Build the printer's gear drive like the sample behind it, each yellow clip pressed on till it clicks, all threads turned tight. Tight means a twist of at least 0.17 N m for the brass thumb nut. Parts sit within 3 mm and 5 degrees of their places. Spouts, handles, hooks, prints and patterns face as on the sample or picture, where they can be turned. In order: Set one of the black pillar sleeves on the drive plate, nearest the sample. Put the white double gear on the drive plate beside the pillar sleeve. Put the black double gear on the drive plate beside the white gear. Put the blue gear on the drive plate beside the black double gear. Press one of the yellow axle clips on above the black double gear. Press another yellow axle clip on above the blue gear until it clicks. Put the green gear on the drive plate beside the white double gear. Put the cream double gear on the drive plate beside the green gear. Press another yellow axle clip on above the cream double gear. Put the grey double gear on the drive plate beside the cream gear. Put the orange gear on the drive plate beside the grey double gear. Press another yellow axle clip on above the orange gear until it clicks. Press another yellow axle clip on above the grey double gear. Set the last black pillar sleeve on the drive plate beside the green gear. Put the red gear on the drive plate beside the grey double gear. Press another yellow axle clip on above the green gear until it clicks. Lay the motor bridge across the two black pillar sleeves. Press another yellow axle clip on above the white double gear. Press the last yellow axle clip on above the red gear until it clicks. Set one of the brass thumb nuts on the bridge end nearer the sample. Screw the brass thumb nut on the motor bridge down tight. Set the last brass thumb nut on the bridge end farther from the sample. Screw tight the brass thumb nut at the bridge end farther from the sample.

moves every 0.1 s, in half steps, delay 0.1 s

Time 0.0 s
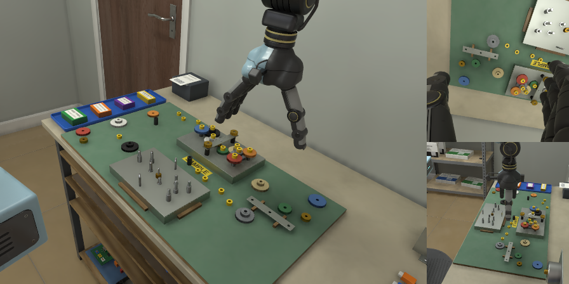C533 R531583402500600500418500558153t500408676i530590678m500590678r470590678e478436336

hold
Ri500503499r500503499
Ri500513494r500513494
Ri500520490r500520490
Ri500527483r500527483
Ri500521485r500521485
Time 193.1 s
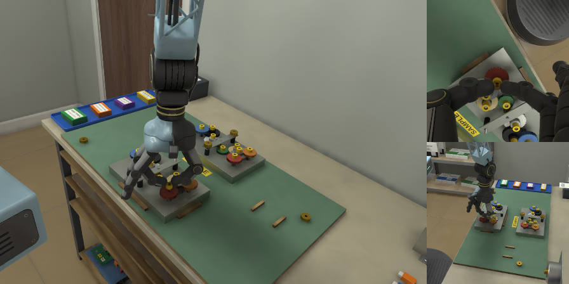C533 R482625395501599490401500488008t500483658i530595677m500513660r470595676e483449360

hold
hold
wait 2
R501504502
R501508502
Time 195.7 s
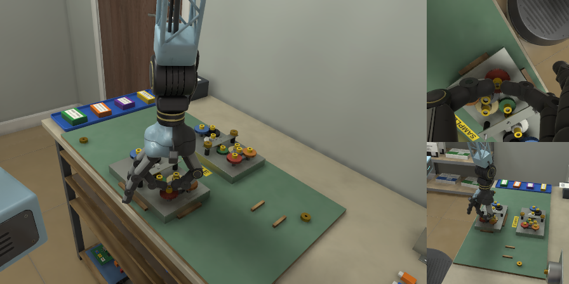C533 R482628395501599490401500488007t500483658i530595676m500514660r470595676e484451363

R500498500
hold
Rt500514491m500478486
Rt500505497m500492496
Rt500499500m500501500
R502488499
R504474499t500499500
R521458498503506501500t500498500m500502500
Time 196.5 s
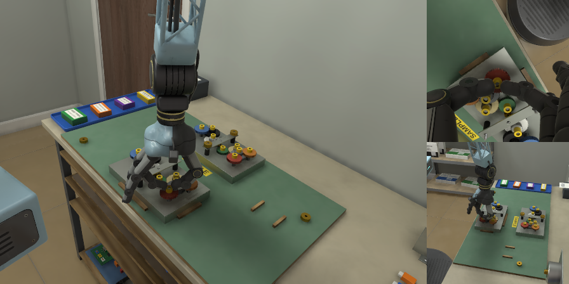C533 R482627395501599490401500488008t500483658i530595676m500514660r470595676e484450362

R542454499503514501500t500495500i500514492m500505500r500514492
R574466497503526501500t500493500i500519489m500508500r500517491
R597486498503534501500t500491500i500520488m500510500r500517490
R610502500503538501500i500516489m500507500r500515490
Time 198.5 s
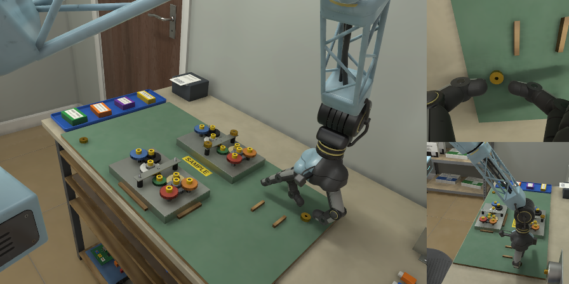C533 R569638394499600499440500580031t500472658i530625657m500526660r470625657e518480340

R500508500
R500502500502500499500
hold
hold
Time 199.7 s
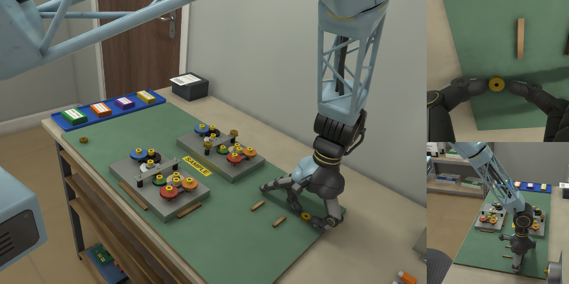C533 R569643394500600500440500580031t500472658i530625657m500526660r470625657e519483341

R500502500
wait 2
Rt500502500m500498500
Rt500505500m500495500
hold
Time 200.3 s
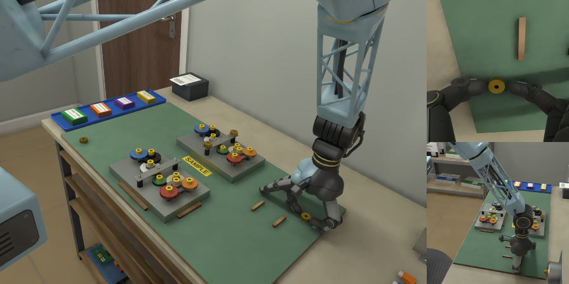C533 R569644394500600500440500580029t500473658i530625657m500525660r470625657e520484341

Rt500504500m500495500
Rt500503500m500495500
Rt500503500m500495500
Rt500499499m500498499
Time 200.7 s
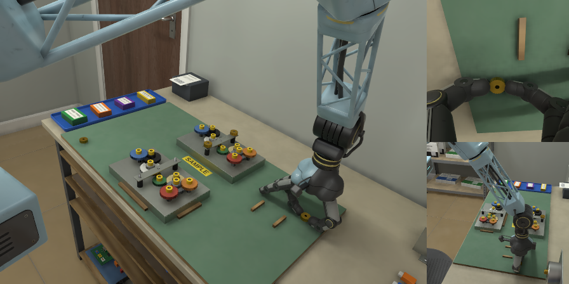C533 R569644394500600500440500580020t500476658i530625657m500519660r470625657e520484341

Rt500502498i500495504m500495497r500495504
Rt500505497i500493506m500491495r500493506
Rt500506497i500493506m500490495r500493506
Ri500505496r500505495
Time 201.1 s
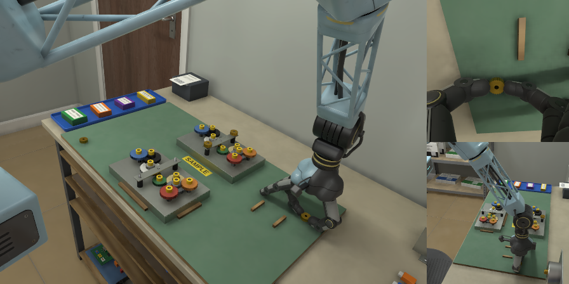C533 R569644394500600500440500580018t500477657i530620661m500517659r470620661e520484341

hold
hold
Rr500502498
Ri500502498r500499501
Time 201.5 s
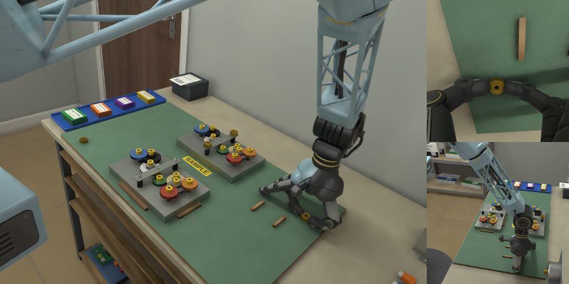C533 R569644394500600500440500580017t500477657i530626656m500517659r470625656e520484341

Ri500502498
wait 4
R500486500
R498472501
R491450504
R478436507
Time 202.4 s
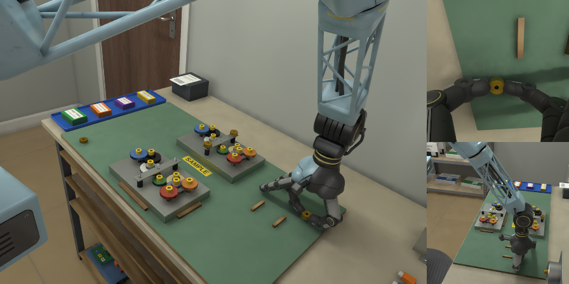C533 R569642394500600500440500580017t500477657i530626656m500517659r470624657e519482341

R454432518
R429442527
R410456535
R404466537
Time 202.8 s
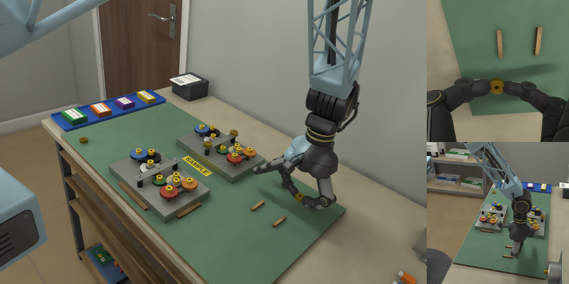C533 R560629397500600501440500580017t500477657i530626656m500517659r470624657e511470341

R403474538
R403478538
R400482537
R398482538
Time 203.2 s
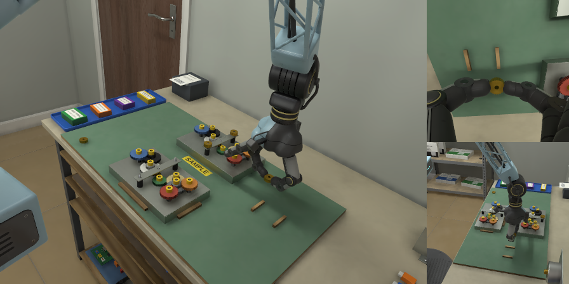C533 R540623405501600501440500580017t500477657i530626656m500517659r470624657e501460348

R399486540
R399486540
R398490538
R398490538
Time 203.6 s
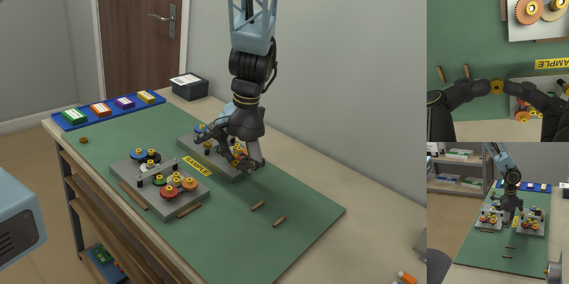C533 R519620413501600501440500580017t500477657i530626656m500517659r470624657e490453357

R401492539
R401496539
R404502537
R412508534
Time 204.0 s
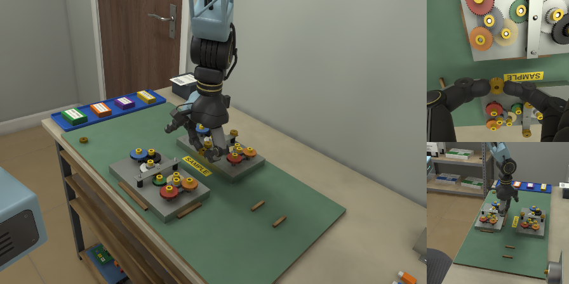C533 R498618421501600501440500580017t500477657i530626656m500517659r470624657e479449366

R433522525
R456534517
R479534509
R492526503
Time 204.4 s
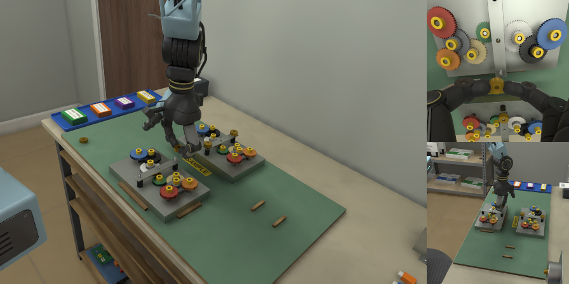C533 R484622426500600500440500580017t500477657i530626656m500517659r470624657e472450375

R499516498
R500508500
hold
hold
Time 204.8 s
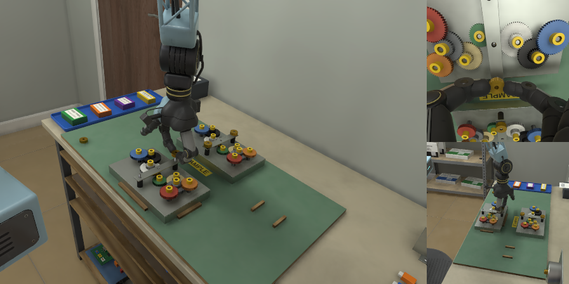C533 R483626427500600500440500580017t500477657i530626656m500517659r470624657e473453378

hold
R500502500
R498506501
R498508501
R498508501
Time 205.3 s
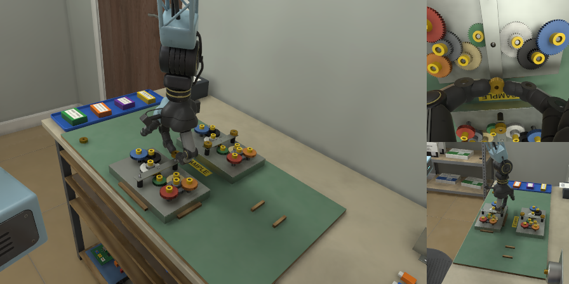C533 R483627427500600500440500580017t500477657i530626656m500517659r470624657e473453378

R500508500
R500508500
R502508499
R502508499
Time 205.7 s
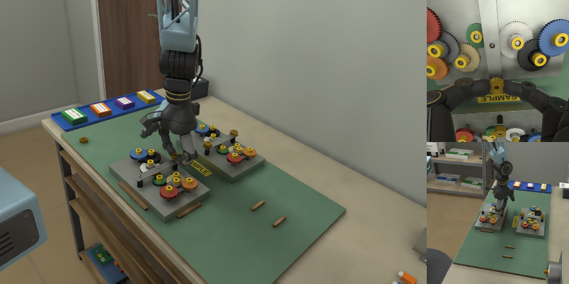C533 R483629427500600500440500580017t500477657i530626656m500517659r470624657e473454380

R500506500
hold
R500500500
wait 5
Rt500504498i500502498m500493497
Rt500501499i500501499m500498499
Rt500499500i500500501m500500501
Rm500501500
Rt500499500
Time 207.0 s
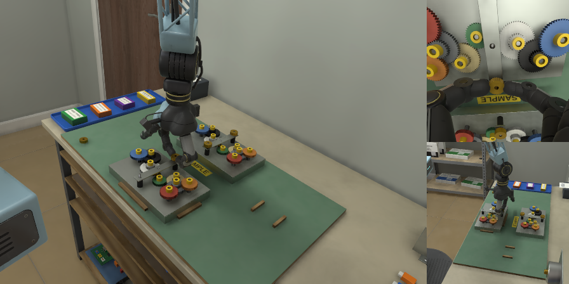C533 R483630427500600501440500580019t500476657i530626656m500518659r470624657e473455380

Rt500499500m500501500
Rt500498500m500502500
Rt500498500
R499500498t500498500
R493498493t500499500m500502500
R486498485t500501501m500502500
R488498479r500501500
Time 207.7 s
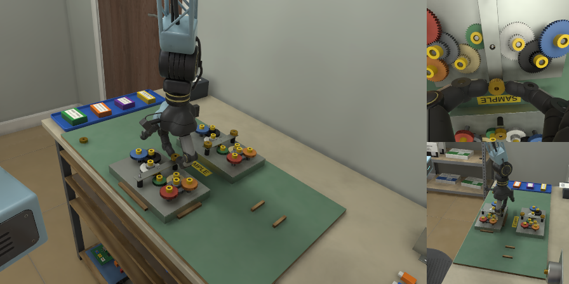C533 R482630427500600500440500580024t500474656i530626656m500521659r470624657e473455380

R501500480i500499501m500502501
R528500503
R542500527498500501500
R526500540
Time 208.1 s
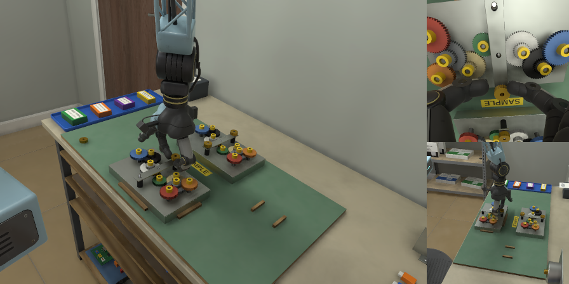C533 R482629423500600501440500580026t500474657i530625656m500523660r470625656e473454379

R493502533m500496499
R460500505m500498499
R453500476m500499500
R472500461t500502500
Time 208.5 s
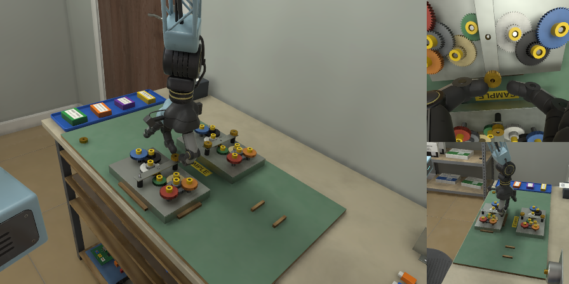C533 R483630430500600500440500580027t500473658i530625657m500523660r470625657e474456381

R504498469
R537500495
R549500523
R526500540m500499499
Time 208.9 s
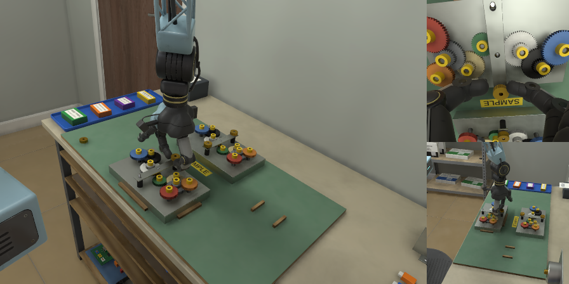C533 R482629424500600500440500580027t500474658i530625657m500525661r470625657e473454379

R493500533m500497499
R462500504
R452500474
R471500459
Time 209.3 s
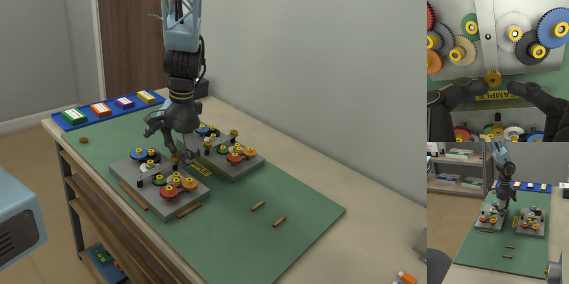C533 R483629430500600500440500580028t500473659i530625657m500524660r470625657e474456381

R504500469
R538500496
R549500523
R526500540
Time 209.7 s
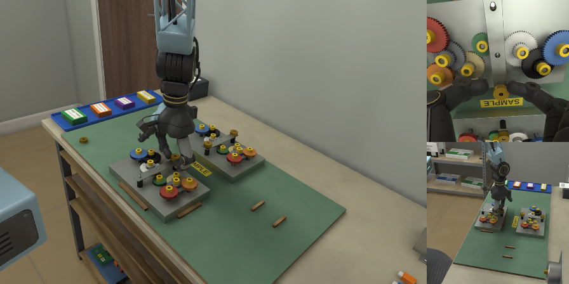C533 R482629424500600500440500580028t500474658i530625657m500525661r470625657e473454379

R493500533
R460500505
R452500474
R471500459
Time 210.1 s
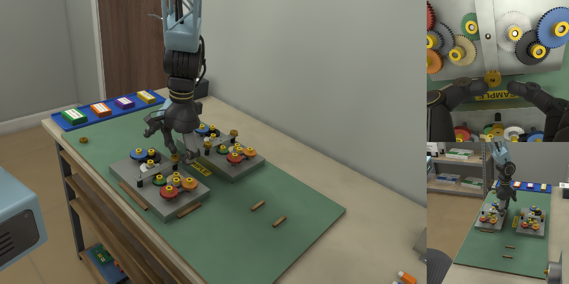C533 R483629430500600500440500580028t500473659i530625657m500524661r470625657e474456381

R504498469
R538500496t500502499
R549500523
R526500540
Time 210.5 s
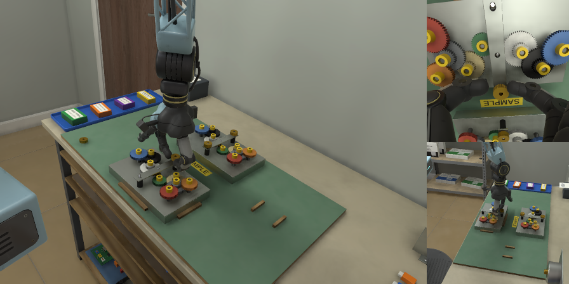C533 R482629424500600500440500580028t500474658i530625657m500525661r470625657e473454379

R493500533
R462500504
R452500474
R471500459
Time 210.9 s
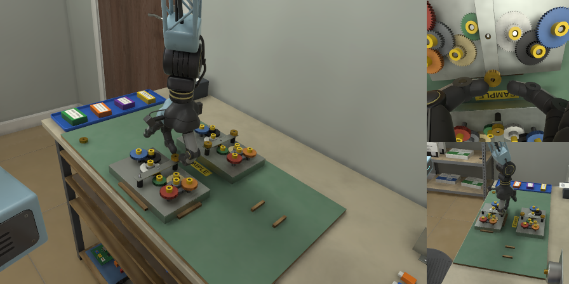C533 R484629430500600500440500580026t500475658i530625657m500524661r470625657e474456381

R502500467
R538500496
R549500523
R526500540
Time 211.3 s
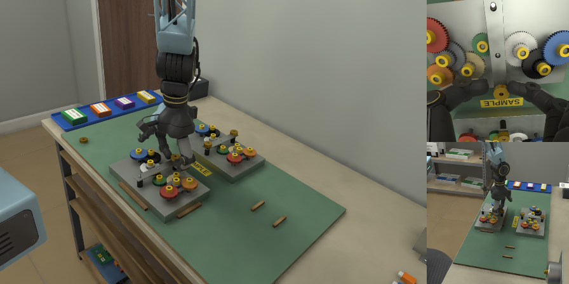C533 R483629424500600500440500580028t500474658i530625657m500525661r470625657e473454379

R493500533m500496498
R460500505
R452500474
R471500459m500500501
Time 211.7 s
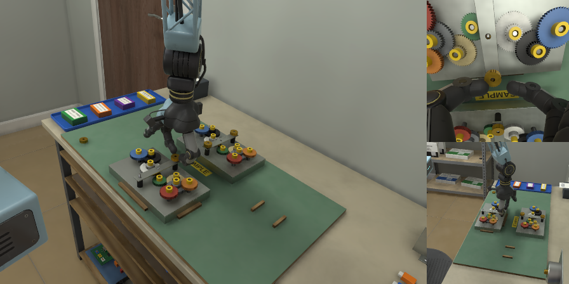C533 R483629430500600500440500580027t500473658i530625657m500523660r470625657e474456381

R504498469
R538500496
R549500523
R526500540m500498499
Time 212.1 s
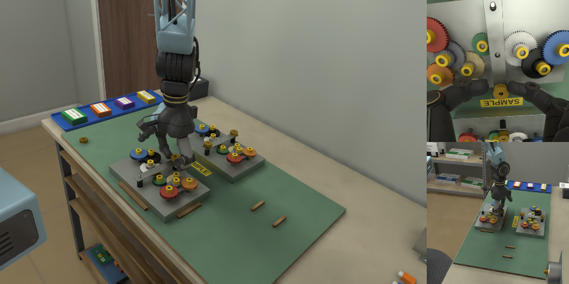C533 R483629424500600500440500580027t500475658i530625657m500525661r470625657e473454379

R493500533
R460500505
R452500474
R471500459
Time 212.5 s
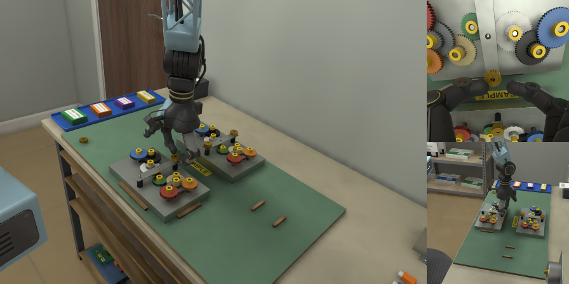C533 R483629430500600500440500580027t500473658i530625657m500523660r470625657e474456381

R502500467
R538500496
R549500523
R526500540
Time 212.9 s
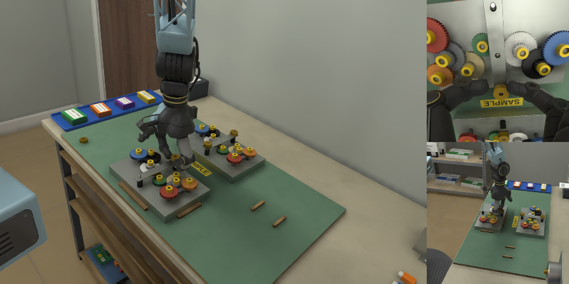C533 R482629424500600500440500580027t500474658i530625657m500525661r470625657e473454379

R493500533
R462500504
R452500474
R471500459
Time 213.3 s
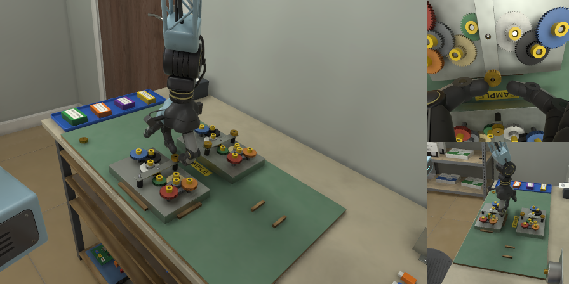C533 R483629430500600500440500580027t500473658i530625657m500523660r470625657e474456381

R504500469
R538500496
R549500523
R526500540
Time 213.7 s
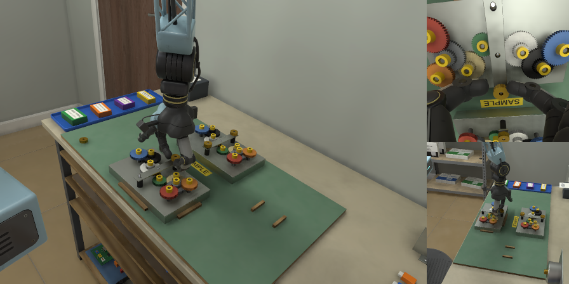C533 R482629424500600500440500580027t500475658i530625657m500525661r470625657e473454379

R493500533
R460500505
R452500474
R471500459
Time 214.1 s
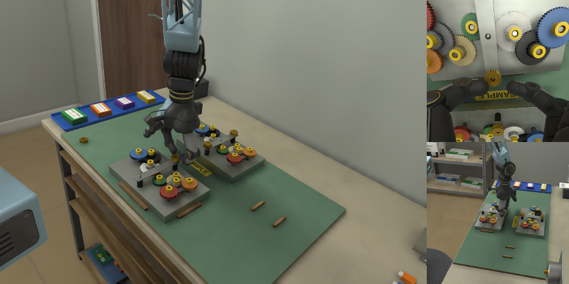C533 R483629430500600500440500580027t500473658i530625657m500523660r470625657e474456381

R504500469
R538500496
R549500523
R526500540
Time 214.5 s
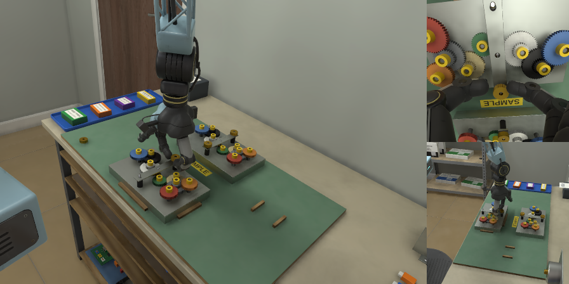C533 R482630424500600500440500580027t500474658i530625657m500525661r470625657e473454379

R493500533
R462500504
R453498476
R477500477
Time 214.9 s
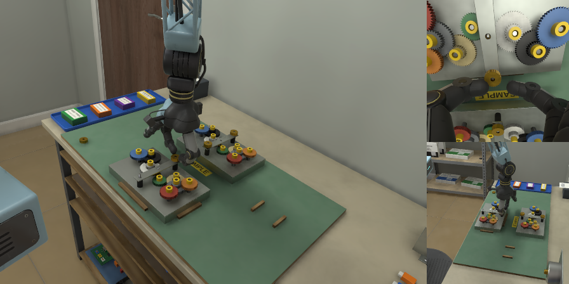C533 R483629430500600500440500580027t500473658i530625657m500523660r470625657e474456381

R511500495
R523500502
R512500500t500502499
Rt500501500
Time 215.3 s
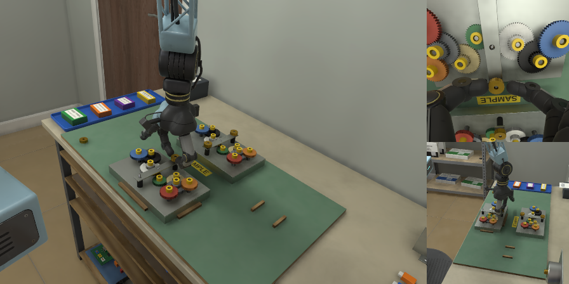C533 R483630427500600500440500580026t500474658i530625657m500523660r470625657e473455380

hold
R499500498
R491498494
R484498487t500499500
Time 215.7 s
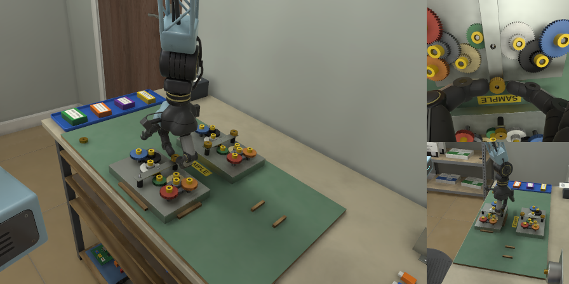C533 R483630427500600500440500580025t500475658i530625657m500523660r470625657e473455380

R490500481
R501500480
R527500504
R542500527
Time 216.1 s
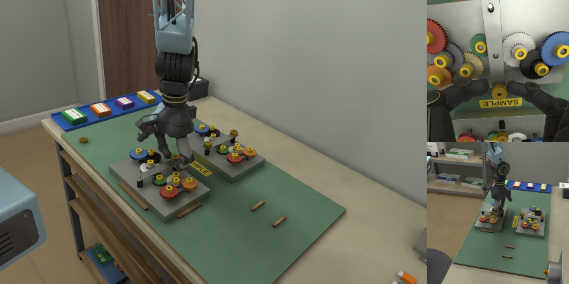C533 R481629424500600500440500580026t500474658i530625657m500523660r470625657e472454379

R526500540
R493500533
R460500505
R453500476
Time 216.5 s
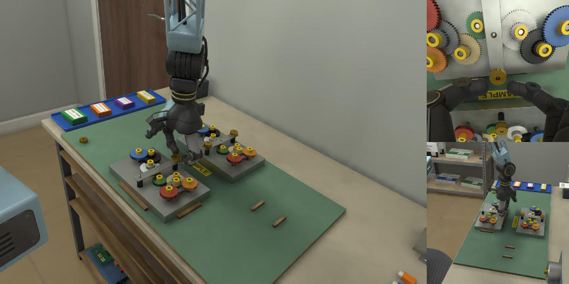C533 R485629430500600500440500580026t500474658i530625657m500523660r470625657e475456380

R472500461
R504500469t500504499
R537500495
R549500523t500501500
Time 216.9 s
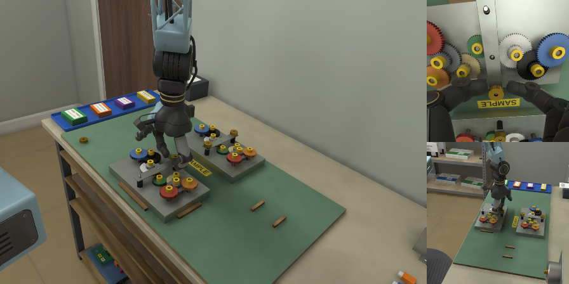C533 R480629424500600500440500580027t500474658i530625657m500523660r470625657e472453380

R526500540
R493502533
R462500504
R452498474
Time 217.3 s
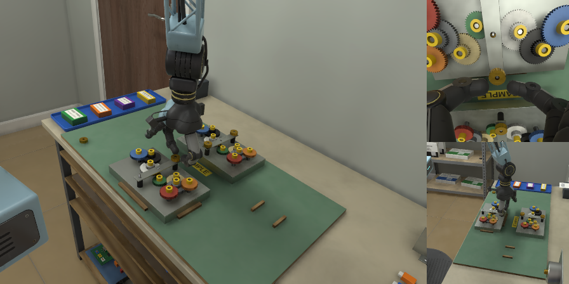C533 R485629430500600500440500580026t500475658i530625657m500523660r470625657e475456380

R469500460
R504500469t500504499
R538500496t500502499
R549500523
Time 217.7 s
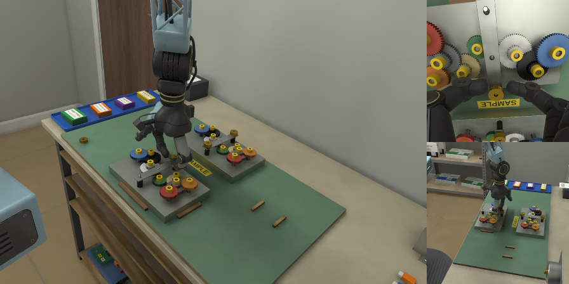C533 R480629424500600500440500580026t500474658i530625657m500523660r470625657e472453380

R525500538
R493500533
R462500504
R452500474
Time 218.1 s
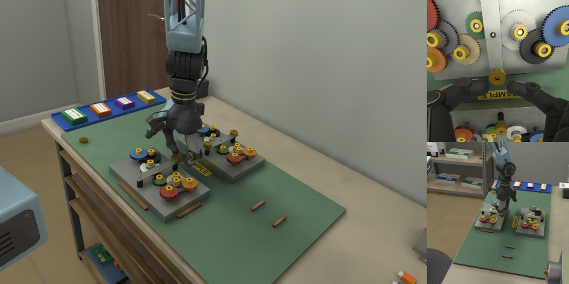C533 R485629430500600500440500580026t500475658i530625657m500523660r470625657e475456380

R469502460
R504500469
R538500496
R549500523
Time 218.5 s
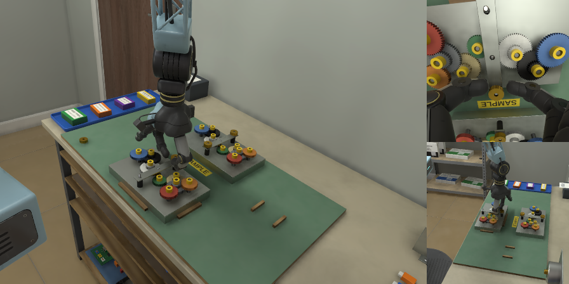C533 R479629425500600500440500580026t500474658i530625657m500523660r470625657e472454380

R525500538
R493500533
R460500505
R452500474
